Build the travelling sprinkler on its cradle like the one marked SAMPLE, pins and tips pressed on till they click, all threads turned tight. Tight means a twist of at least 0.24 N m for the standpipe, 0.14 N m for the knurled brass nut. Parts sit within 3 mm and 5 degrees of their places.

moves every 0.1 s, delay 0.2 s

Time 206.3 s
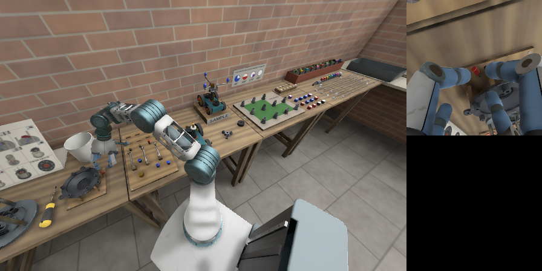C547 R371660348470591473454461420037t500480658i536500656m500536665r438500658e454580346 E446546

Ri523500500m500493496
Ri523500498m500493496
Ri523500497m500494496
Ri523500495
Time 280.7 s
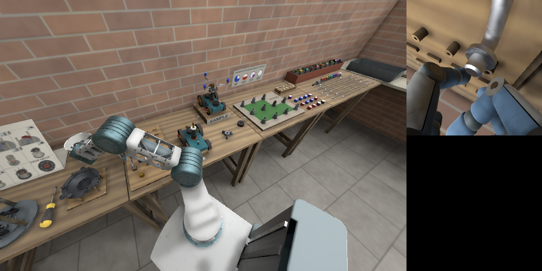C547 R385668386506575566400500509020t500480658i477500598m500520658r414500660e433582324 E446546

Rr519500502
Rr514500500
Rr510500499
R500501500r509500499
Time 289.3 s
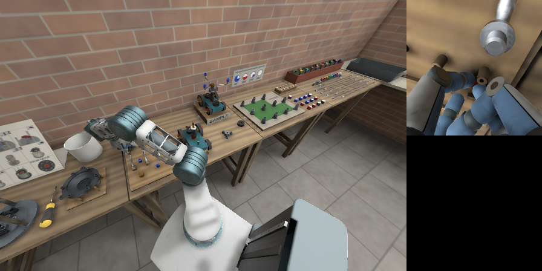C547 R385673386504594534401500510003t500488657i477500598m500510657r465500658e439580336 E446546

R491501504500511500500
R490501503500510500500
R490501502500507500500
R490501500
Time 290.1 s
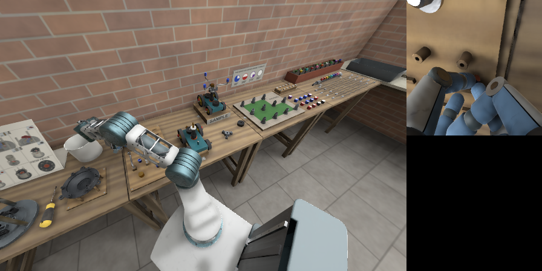C547 R378673388509594533404500527001t500489657i477500598m500509657r465500658e429586336 E446546

R493504493500485500500t500499501m500496499
R494505494500489500500t500501500m500493498
Rt500503498
Rt500504497
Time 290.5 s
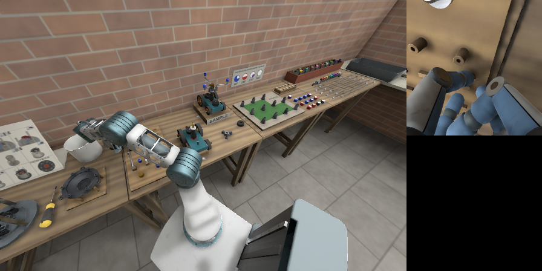C547 R375672386504594534401500511010t500487659i477500598m500516659r465500658e430585335 E446546

Rt500503496
R500500500500500500500t500502497
Rt500499499
R500499500t500497502
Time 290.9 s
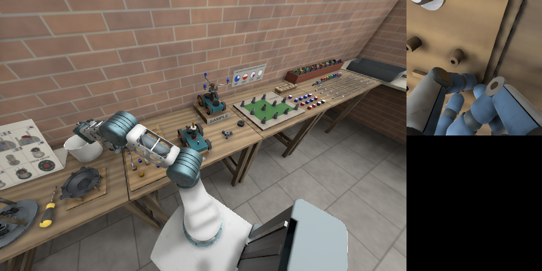C547 R375673385504594534400500509002t500491655i477500598m500512658r465500658e431585334 E446546

hold
Rt500499502
Rt500500501
R500500500500498500500
R499501500500496500500
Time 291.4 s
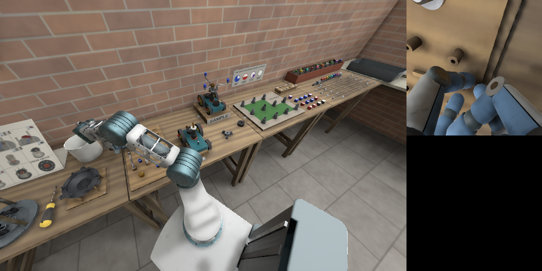C547 R375673385504594534400500509005t500488657i477500598m500512658r465500658e431585334 E446546

R499501499500495500500
R499502499499495501500
Rt500500501
R501500501500499500500
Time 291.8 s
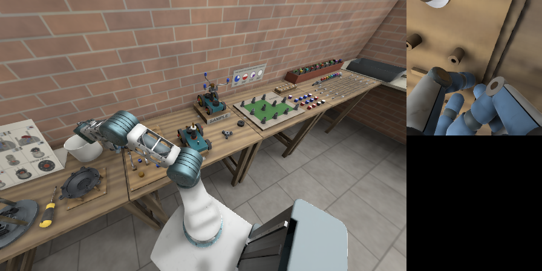C547 R375673385502594535400500505005t500489657i477500598m500512658r465500658e431584334 E446546

R500500500t500499501
hold
Rt500498500
hold
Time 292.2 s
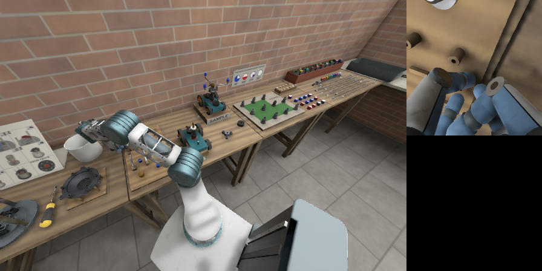C547 R375673385501594534400500502004t500489658i477500598m500512658r465500658e432584335 E446546

hold
hold
Rt500501499
Rt500502499
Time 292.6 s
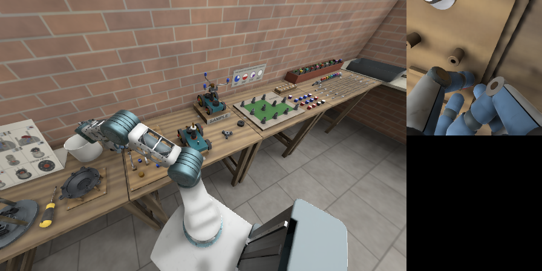C547 R375673385501594534400500502006t500487658i477500598m500512658r465500658e432584335 E446546

Rt500503499
Rt500503500
hold
R500499500t500499501
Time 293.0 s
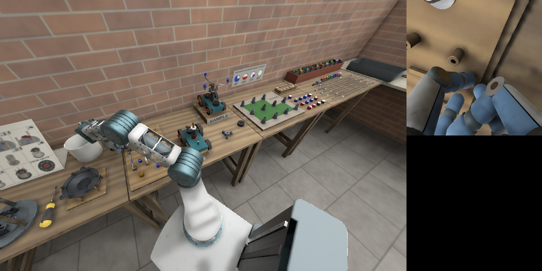C547 R375673385501594534400500502004t500489657i477500598m500512658r465500658e432584335 E446546

R500496500
R500494502
R502492505t500499500
R503492507
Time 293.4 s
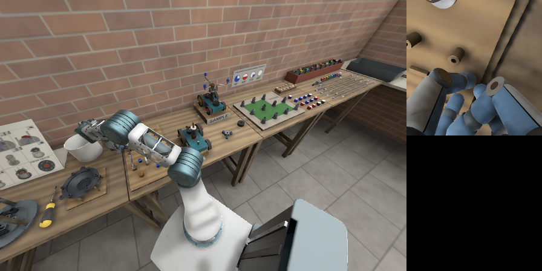C547 R375673385501594534400500502003t500490657i477500598m500512658r465500658e432584335 E446546

R503493507
R501496504
hold
hold
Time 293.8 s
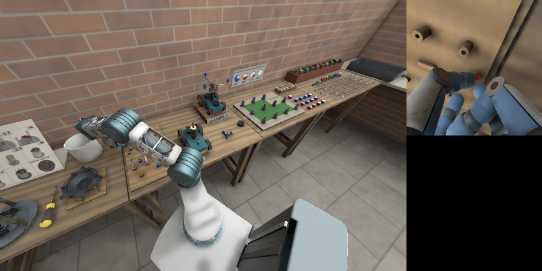C547 R375670387501594534400500502004t500489658i477500598m500512658r465500658e433582335 E446546

hold
Rt500489500m500509500
hold
Rm500509500
hold
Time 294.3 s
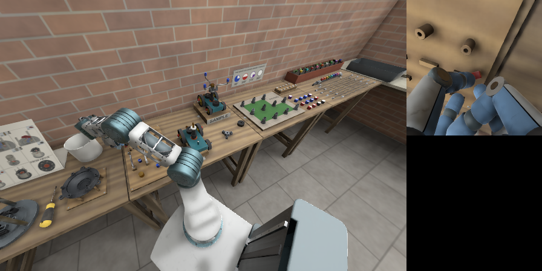C547 R375669388501594534400500502008t500487658i477500598m500513658r465500658e433582336 E446546

hold
hold
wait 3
R500501500500503500500
R500502501500507500500
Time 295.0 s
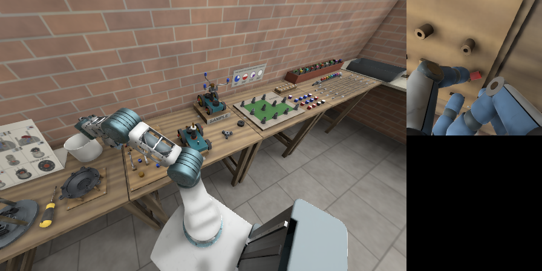C547 R375669388501594534400500502025t500478658i477500598m500522658r465500658e433582336 E446546

R499504503499513500500
R498505504499519500500
R498505503500519500500
R499505502501516500500
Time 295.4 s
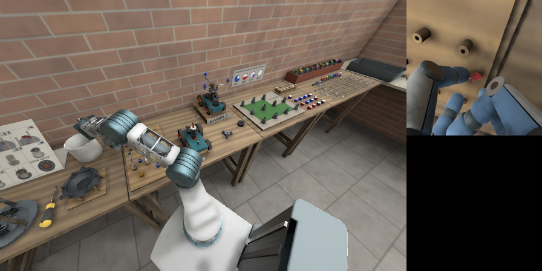C547 R375670388504594533401500512025t500478658i477500598m500522658r465500658e430584336 E446546

R500504502501511500500
R500505501
R500504500
R500503500500500500500
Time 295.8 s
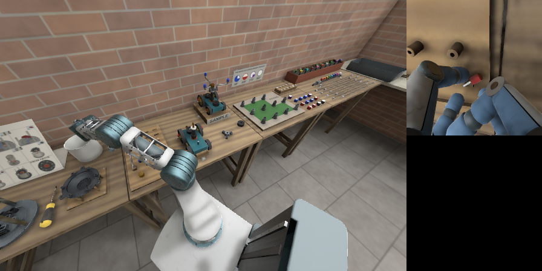C547 R375672389512594532406500535025t500478658i477500598m500522658r465500658e424590335 E446546

R500502500
hold
R500500500
Rm500500499
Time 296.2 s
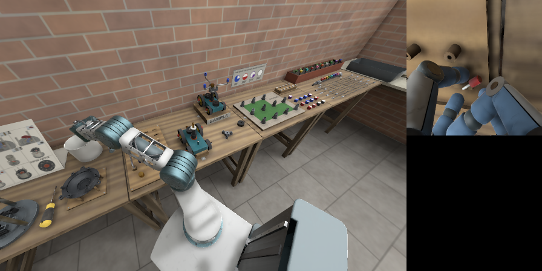C547 R375674389512594531407500536025t500478658i477500598m500522658r465500658e423591335 E446546

Rt500511500m500491500
hold
Rt500512499m500491500
Rt500509499m500494500
Rt500505499m500494499
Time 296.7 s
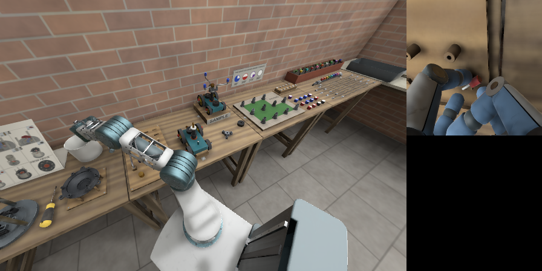C547 R375674389512594531407500536012t500485658i477500598m500517658r465500658e423591335 E446546

Rm500491497
Rt500503497m500488495
Rt500503496m500486494
Rt500503495m500485492
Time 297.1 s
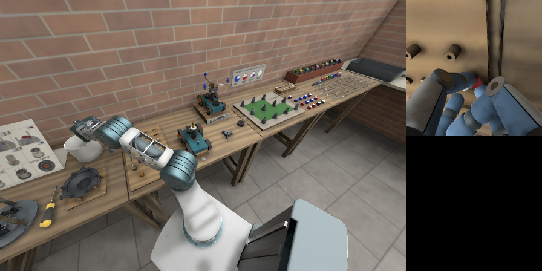C547 R375673389512594532407500536006t500489659i477500598m500514659r465500658e423591335 E446546

Rt500504495m500486492
Rt500506495m500489493
hold
hold
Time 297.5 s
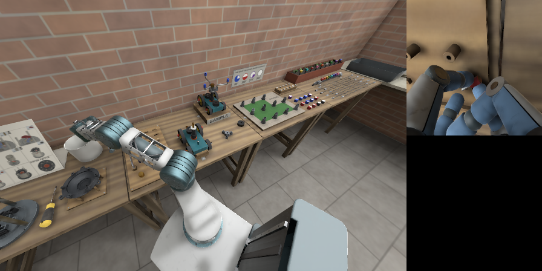C547 R375674389512594531407500536005t500486657i477500598m500510658r465500658e423591335 E446546

R500500498
R499500496500499500500
R499500495500498500500
R499500495500498500500
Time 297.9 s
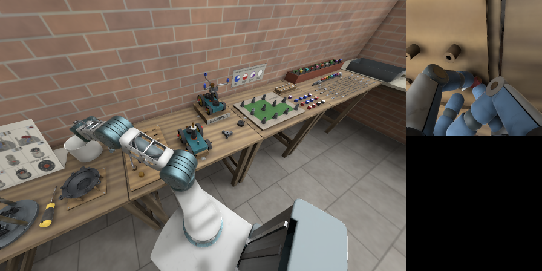C547 R375674389512594531407500536005t500486656i477500598m500510657r465500658e424591335 E446546

R499500495500498500500
R499500495500497500500
R500500496500494500500
R500499497500491500500
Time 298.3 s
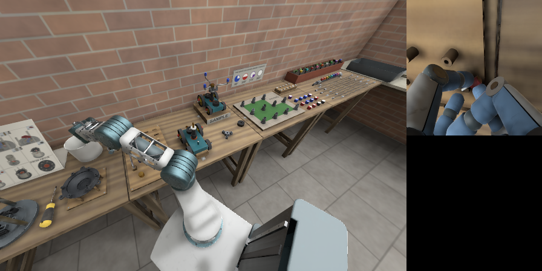C547 R375674387511594532406500533005t500486656i477500598m500510657r465500658e424590334 E446546

R501500498500488500500
R500500499500485500500
R500500498500485500500
R500499499500487500500e513496502
